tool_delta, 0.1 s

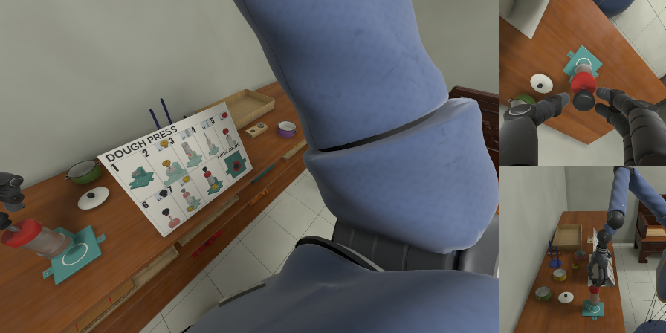R -522 321 155, -23 97 3, -14 0 -99, 45, tips 0 -34 176, 15 33 178, -15 33 178. Base. Camera 1353, 0 73 69, 100 0 0

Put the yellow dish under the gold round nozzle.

R500500495t500500500i500501500m500500500
